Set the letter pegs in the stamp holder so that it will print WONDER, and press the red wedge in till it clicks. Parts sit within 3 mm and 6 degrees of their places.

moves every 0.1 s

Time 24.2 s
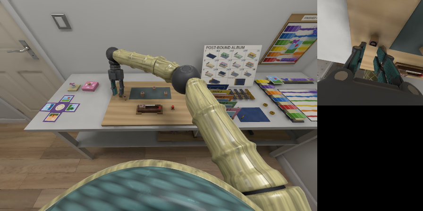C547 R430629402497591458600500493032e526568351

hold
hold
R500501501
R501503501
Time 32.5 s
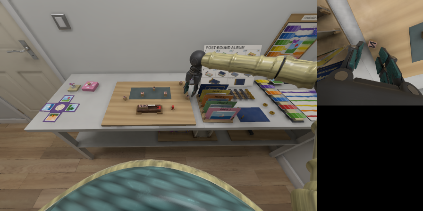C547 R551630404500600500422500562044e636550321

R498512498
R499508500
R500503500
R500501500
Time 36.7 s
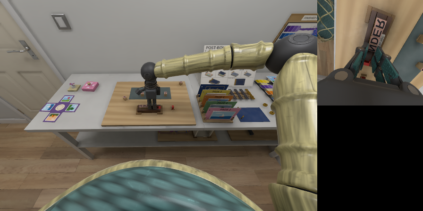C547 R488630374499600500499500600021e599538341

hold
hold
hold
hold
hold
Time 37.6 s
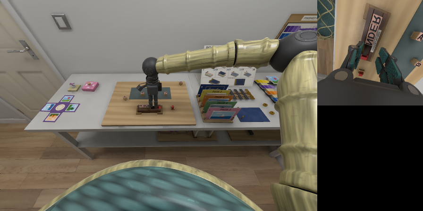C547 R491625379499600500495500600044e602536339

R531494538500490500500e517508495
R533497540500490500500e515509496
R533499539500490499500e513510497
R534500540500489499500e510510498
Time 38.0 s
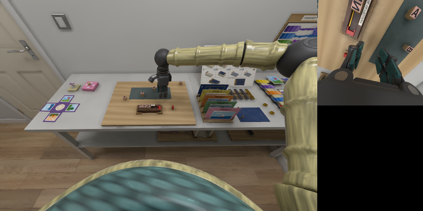C547 R506623396499600500480500598044e608540337

R534501540500489500500e509510498
R533500540500490500500e507510499
R533499540501490500500e505509500
R533500540501490500500e503509501
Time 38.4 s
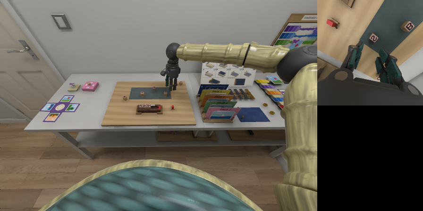C547 R521623413499600499464500593044e612545337

R533500540501490499500e500509502
R533500540501490499500e497510504
R533500540500489500500e495511505
R532500539500489500500e493510505
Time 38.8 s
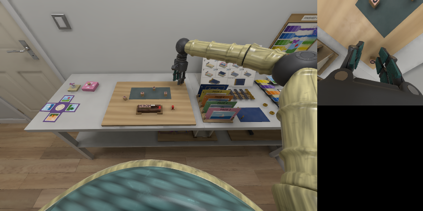C547 R536623431499600499450500586044e611550338

R529503535501491499500e491509506
R524505530501493499500e491511506
R515507520501495499500
R508508511501497499500
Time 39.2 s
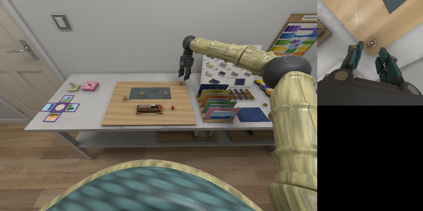C547 R547625444499600499440500580044e607554341

R503507505
R501504502
hold
hold
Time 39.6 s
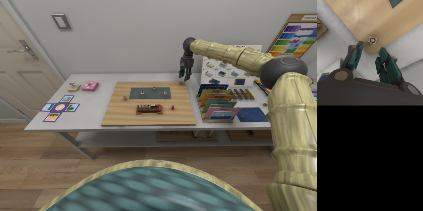C547 R548627445500600499439500580044e606555341

hold
hold
R496503496
R493506493
R494511493
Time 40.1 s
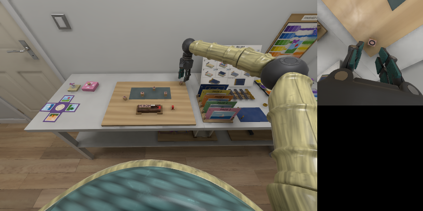C547 R546629444500600500439500580044e607555341

R496514496
R498512499
R499508500
hold
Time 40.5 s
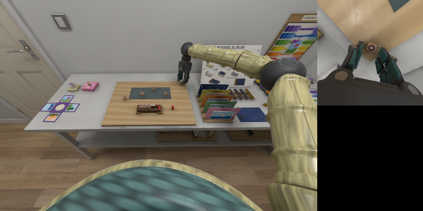C547 R545634443500600500440500580044e607557341

hold
R500500500500500501460
R500500500500500500460
R500500500500500500462e501504500
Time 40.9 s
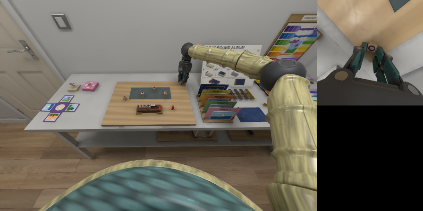C547 R545634443500600500440500580021e607557341

hold
hold
R500500500
hold
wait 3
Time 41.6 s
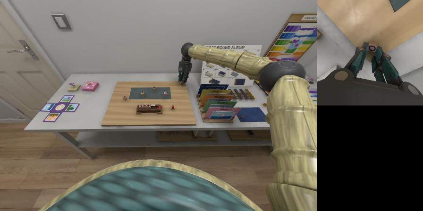C547 R545634443499600500440500580021e607558341

R499489499500501500500
R497478496500503500500
R491470487500506500500
R483470477500508500500e508480493
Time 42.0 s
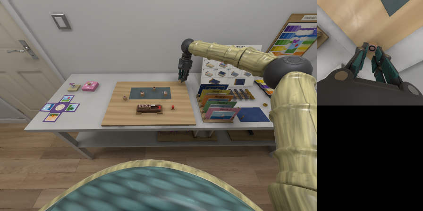C547 R543626440499600500444500583021e609553340

R476479468500509500500e510483492
R471490462500510500500e509487493
R469496459499511500500e507489494
R468499459499511500500e505491495
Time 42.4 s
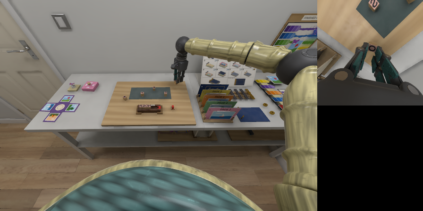C547 R532620425500600501457499590021e613546336

R468501459499510500500e502490496
R468501458499510501500e500489497
R468499458499511501500e499490498
R468500458500511500500e497491499
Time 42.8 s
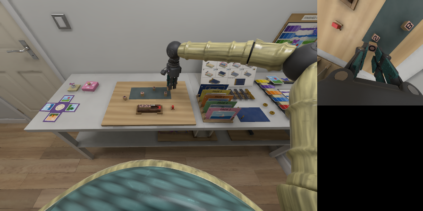C547 R518620407499600500472500596021e613541335

R468501458500510500500e494490500
R468500458499510500500e492490501
R468500458499510501500e489491503
R469502460499510501500e488491503
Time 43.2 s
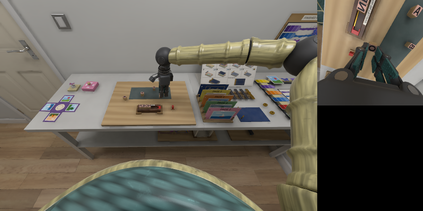C547 R504620388500600500487500599021e609536335

R472505464500509500500e487493504
R477507470500508500500e488497505
R485510481499505500500
R493512491499502501500
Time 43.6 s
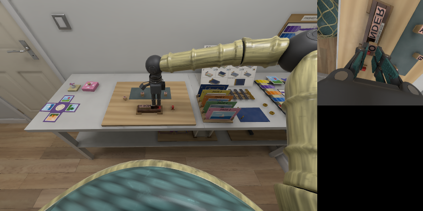C547 R494623375500600500498500600021e604535337

R498510497
R500505499
hold
hold
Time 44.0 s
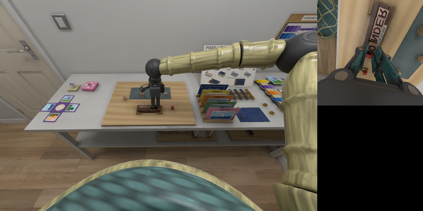C547 R493626374499600500499500600021e604536338

hold
R499500500
R498502500
R497504499
R498505499
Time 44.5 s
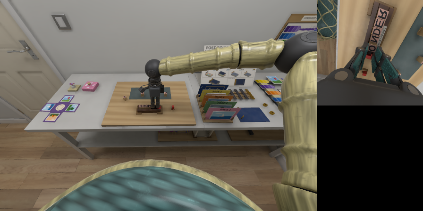C547 R493627374499600500499500600021e603536338

R499505500
R499504500
R499505500
R498505500e499505502
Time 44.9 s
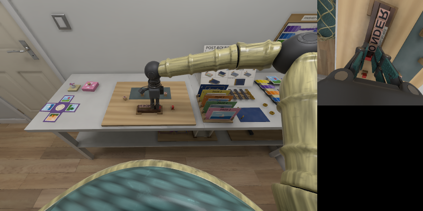C547 R492629374499600500499500600021e603537339

R498505500500500500523e498505502
Re499503501
hold
hold
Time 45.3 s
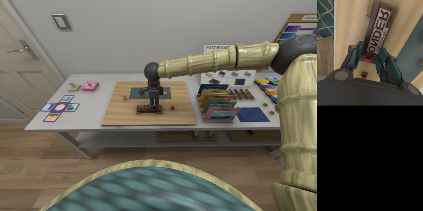C547 R492630374499600500499500600044e602538339

hold
hold
R497492501500503500500
R493484502500508500500
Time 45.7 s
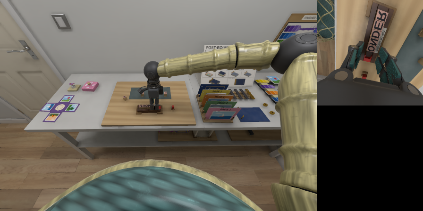C547 R491628375499600500502500600044e602537339

R485483504501517500500e485488502
R476488507501527500500e475490506
R471494509500533500500e469490508
R469496509500535500500e466490508
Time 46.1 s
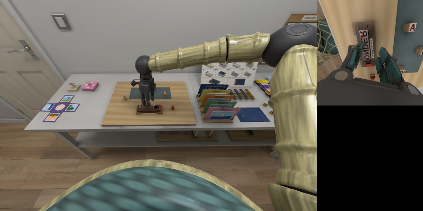C547 R482624377499600500537500593044e593532341

R468498509501535500500e465491507
R467499509501535500500e464492506
R468500510501535500500e464493505
R468500510501536501500e465493504
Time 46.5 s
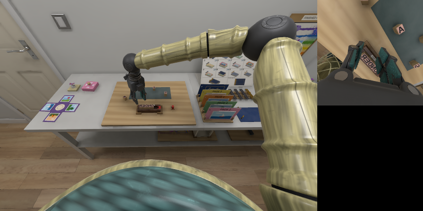C547 R468623381500600500580500561044e576528344

R468499510501536501500e465493503
R468499509501535500500e464494502
R468500509501535500500e463495501
R468500510501535501500e463495500
